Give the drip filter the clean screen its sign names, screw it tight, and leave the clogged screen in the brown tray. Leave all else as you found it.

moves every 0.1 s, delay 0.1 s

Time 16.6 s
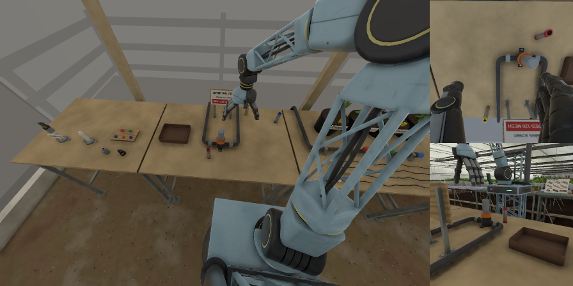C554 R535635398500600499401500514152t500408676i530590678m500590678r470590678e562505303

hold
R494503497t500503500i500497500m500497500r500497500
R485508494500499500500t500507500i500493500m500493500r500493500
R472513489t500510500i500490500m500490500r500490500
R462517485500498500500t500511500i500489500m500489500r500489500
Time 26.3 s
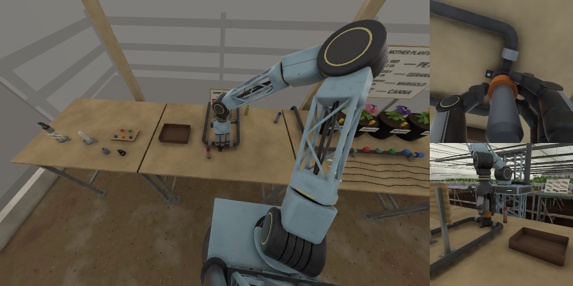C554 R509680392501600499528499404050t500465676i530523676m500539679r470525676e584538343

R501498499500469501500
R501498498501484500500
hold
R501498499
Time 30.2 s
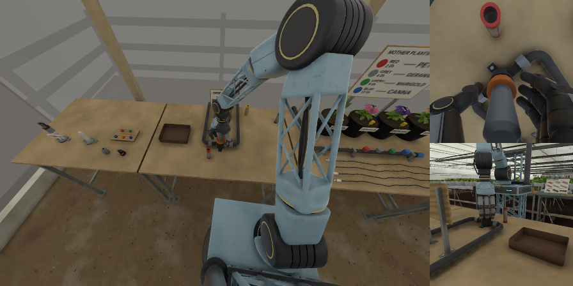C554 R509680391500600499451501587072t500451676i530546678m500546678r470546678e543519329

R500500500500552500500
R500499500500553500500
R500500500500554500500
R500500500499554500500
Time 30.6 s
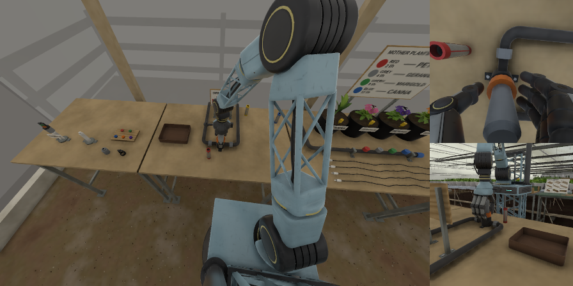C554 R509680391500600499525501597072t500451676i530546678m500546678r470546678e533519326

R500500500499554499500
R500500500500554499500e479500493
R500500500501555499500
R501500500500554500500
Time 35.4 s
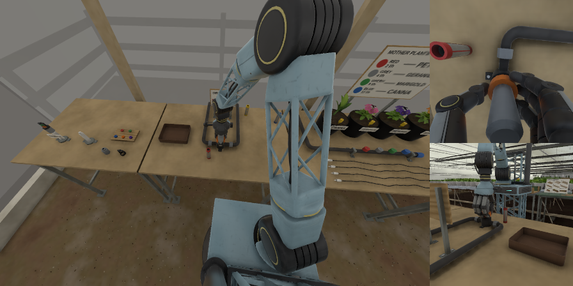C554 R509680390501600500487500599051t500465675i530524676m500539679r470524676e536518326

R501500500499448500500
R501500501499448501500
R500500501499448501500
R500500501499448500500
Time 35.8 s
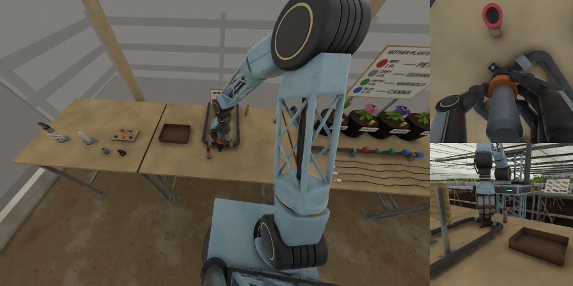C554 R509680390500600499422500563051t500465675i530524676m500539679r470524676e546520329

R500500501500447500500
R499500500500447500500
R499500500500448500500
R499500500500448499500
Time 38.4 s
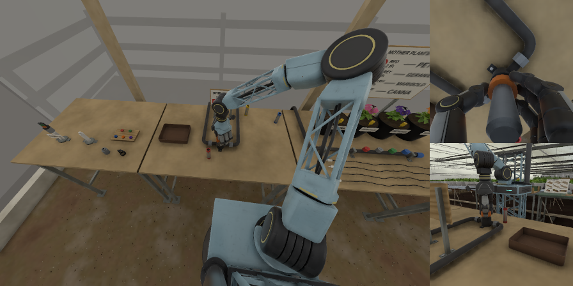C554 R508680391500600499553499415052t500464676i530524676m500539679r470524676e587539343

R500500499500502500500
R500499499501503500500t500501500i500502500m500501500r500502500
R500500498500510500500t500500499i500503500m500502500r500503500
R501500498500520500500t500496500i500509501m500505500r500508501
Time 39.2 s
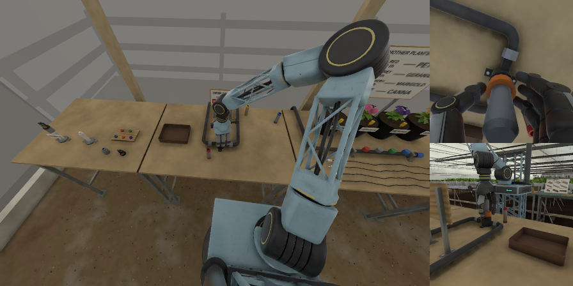C554 R509680391500600499501499400072t500453676i530542678m500548679r470541678e577532340

R500499500499550500500t500501500m500499500r500503500
R500499500499550500500m500498500r500502500
R500500500500550499500t500502500i500501500m500497500
R500499500500551499500e477489492
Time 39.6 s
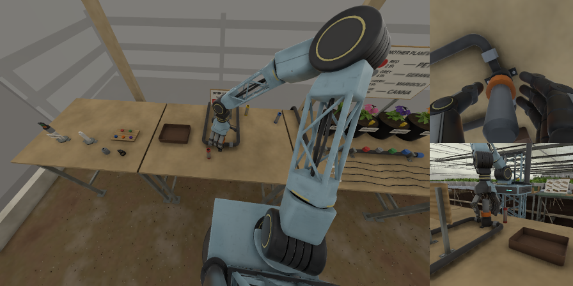C554 R509680391500600499434499425074t500451676i530545678m500548678r470545678e566526336

R500499500500551500500
R501500500500552500500
R500500500500552500500
R499499500500552500500
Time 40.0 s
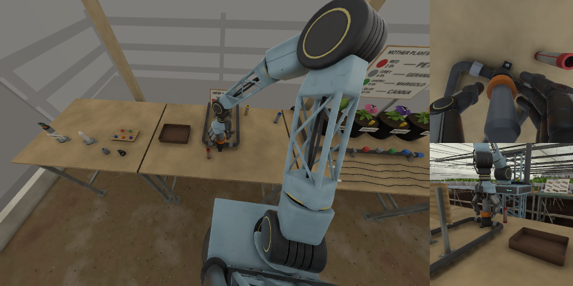C554 R509680391500600499400500491072t500451676i530546678m500547678r470546678e557523333

R501499500500552500500
R500499500499552500500
R499500499499551500500
R500500500500551500500
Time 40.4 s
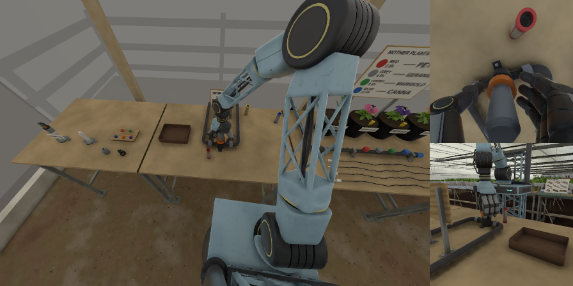C554 R509679391500600499422501563072t500451676i530546678m500547678r470546678e547520330

R500500500500552499500
R500499500500552499500
R500500500500552500500
R501500500500552500500
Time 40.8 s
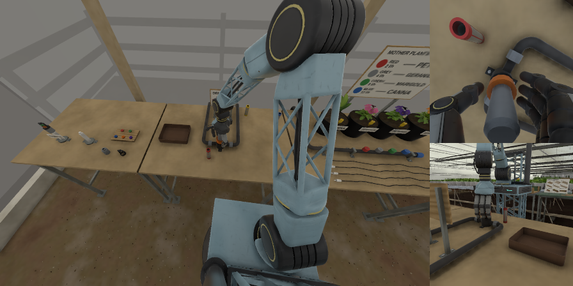C554 R509679391500600499487501599072t500451676i530546678m500547678r470546678e537518326

R501500500500552500500
R500500500500552499500
R499499500500552499500
R500499500500551500500
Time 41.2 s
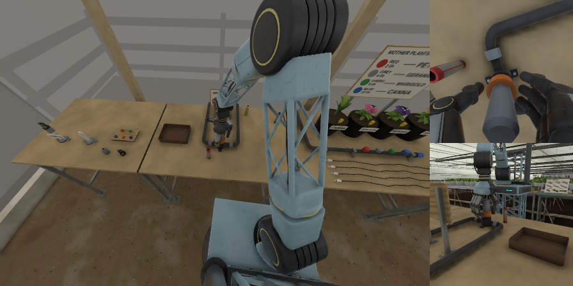C554 R509679391500600499559501581072t500451676i530546678m500547678r470546678e528518324

R500500500500551500500
R501500500500552500500
R499500500500552499500
R500500500500552499500
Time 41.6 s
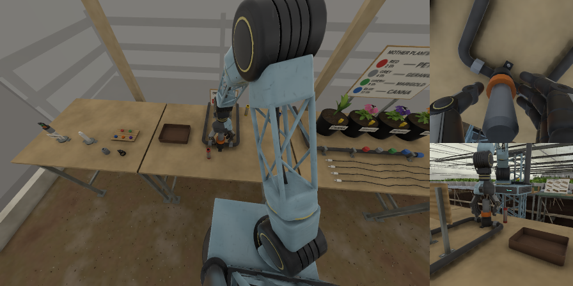C554 R509679391500600499598500517072t500451676i530546678m500547678r470546678e519519321

R500500500500552499500
R500500499500552500500
R500500500500552500500e480504493
R501500500500552499500
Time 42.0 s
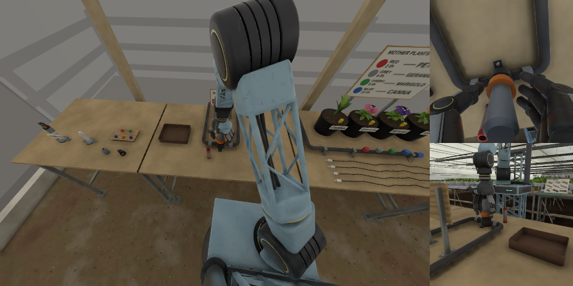C554 R509679391500600499583500444072t500451676i530546678m500547678r470546678e509521318

R501500500500552499500
R500500499500550499500
R500500500500546500500
R500500500500539500500
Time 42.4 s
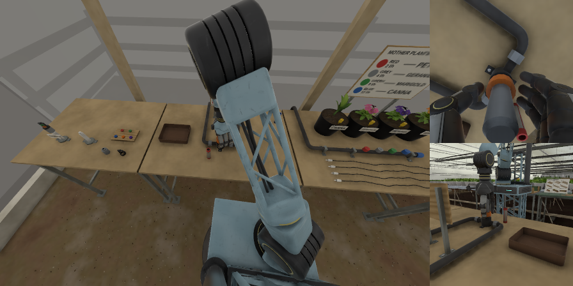C554 R509679391500600499523499403072t500451676i530546678m500547678r470546678e499523315

R500501500500523500500
hold
hold
hold
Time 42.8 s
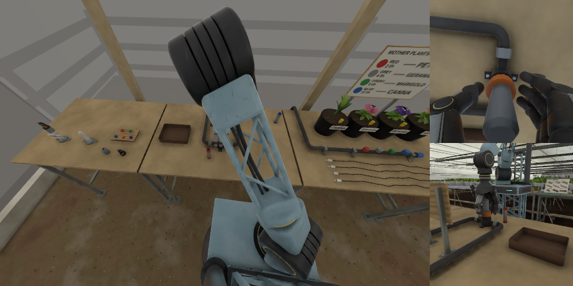C554 R509679391500600499495499400072t500451676i530546678m500547678r470546678e496525314

Rt500502500i500498500m500498500r500498500
Rt500505500i500495500m500495500r500495500
Rt500509500i500492500m500491500r500491500
Rt500511500i500489500m500489500r500489500
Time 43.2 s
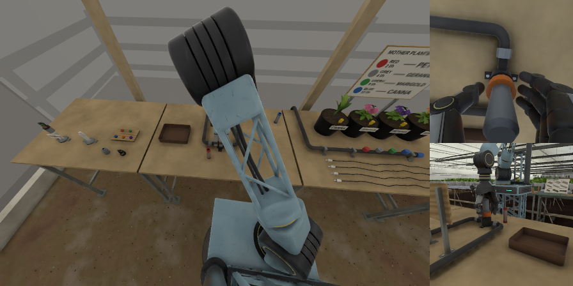C554 R509679391500600499495499400064t500455676i530542678m500543678r470542678e496524314

Rt500512500i500488500m500488500r500488500
Rt500512500i500488500m500488500r500488500
Rt500504499i500499500m500497499r500499500
Rt500514496i500498499m500492498r500497499
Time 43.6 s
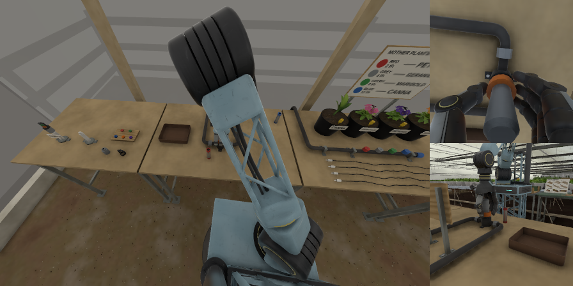C554 R509679391500600499495499400053t500461677i530530678m500537679r470529678e497524314

Rt500525492i500494497m500486496r500494497
Rt500528491i500491497m500484496r500490497
R500499499500499500500t500529490i500489497m500480495r500489497
R500499498500489500500i500493499m500477495e497501499
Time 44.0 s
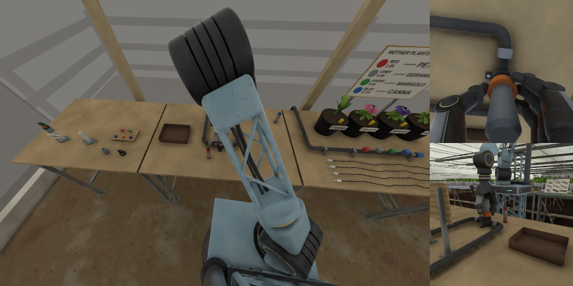C554 R509679391500600499496499400051t500464675i530524675m500538678r470525676e497525314

R500499499500477500500t500528491
R500499499500463500500
R500499499500453500500
R500499499500448500500
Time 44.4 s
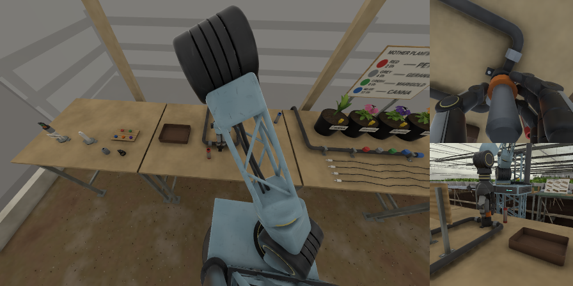C554 R508679392501600499543499410050t500465675i530524676m500538679r470524676e500523316

R500499498500447500500
R500499498500447501500
R500499498500447501500
R501499498500447501500
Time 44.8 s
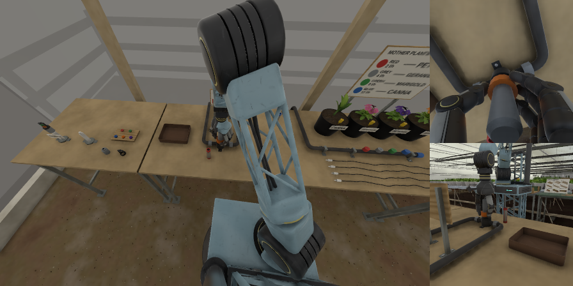C554 R508679391501600499593498464050t500465675i530524676m500539679r470524676e510521319

R501499498500447501500
R501499498500447501500
R501499498500447501500
R502499499500447501500
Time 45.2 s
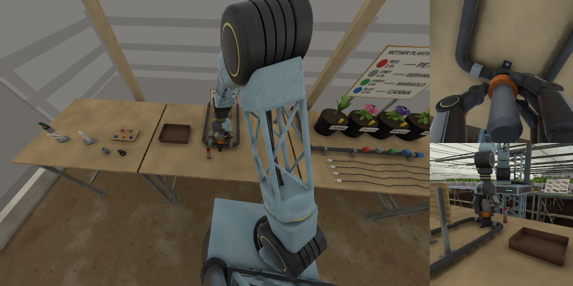C554 R508679391501600499592499539050t500465675i530524676m500539679r470524676e519519321

R502499499500447501500
R502499499499447501500
R502499500499447501500
R502499500499447501500i500494498m500475494
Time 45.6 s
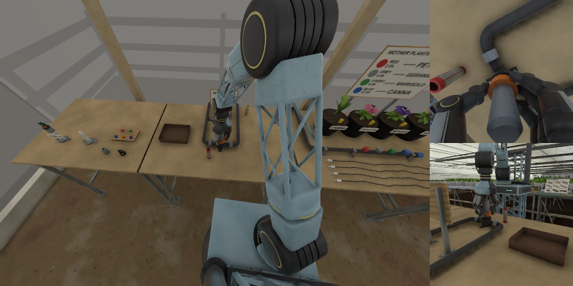C554 R509679390501600499539500592050t500465675i530524676m500539679r470524676e529518323

R501499500500448501500
R501500500499448501500
R501499501499448500500
R501500501499448500500
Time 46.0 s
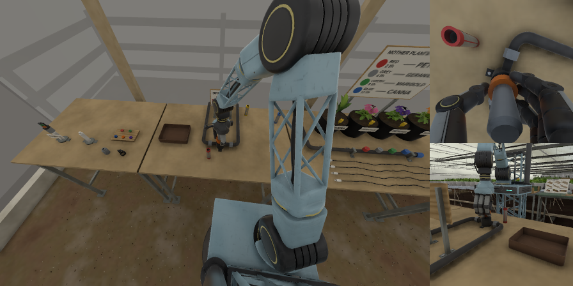C554 R509679390501600500465501594050t500465675i530524676m500539679r470524676e538518326

R501500501500448500500
R500500501499448500500
R500500501499447500500
R500500501499447500500
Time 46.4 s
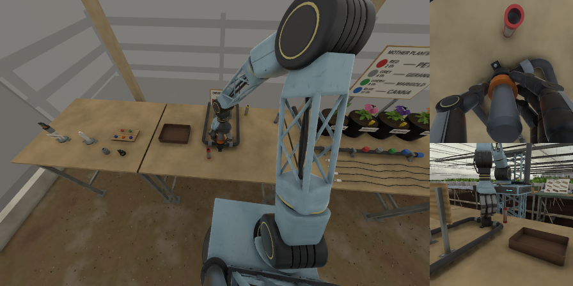C554 R509679391500600499410501543050t500465676i530524676m500539679r470524676e548520329

R500500500500448500500
R499499500500448500500
R499499500500448500500
R499499500500448499500
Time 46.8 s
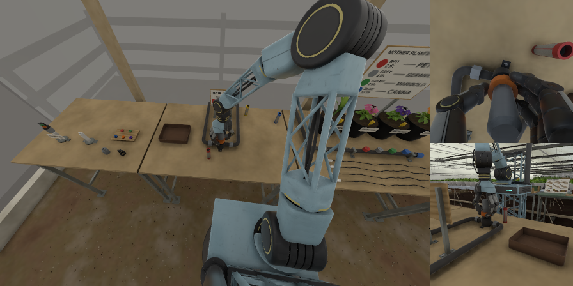C554 R509679391500600499405500469050t500465676i530524676m500539679r470524676e559523333

R499499499500448499500
R499499499500448500500
R499500499500448500500
R499500499500449500500
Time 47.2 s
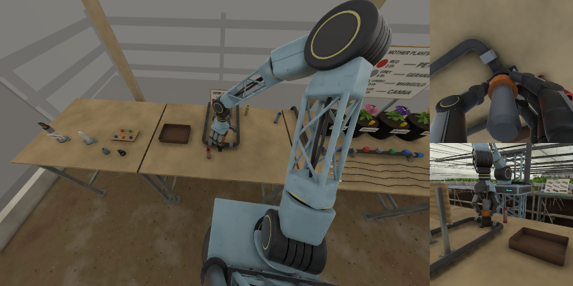C554 R509679391500600499453499412050t500465676i530524676m500539679r470524676e569527336

R499500499500450500500
R499500498500451500500
R499500498500452500500e528518510
R499500499500456500500e529520511
